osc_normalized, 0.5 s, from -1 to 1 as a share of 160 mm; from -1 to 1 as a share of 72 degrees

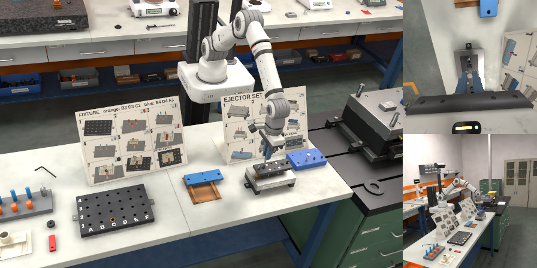R 692 5 164, 0 0 -100, -100 -2 0, 12. Base. Camera 1645 -670 1150, -72 29 -63, 32 95 8

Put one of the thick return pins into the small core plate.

[0.002, 0.001, -0.037, 0.000, 0.000, 0.000, 0.99, 0.000, 0.000, 0.000]
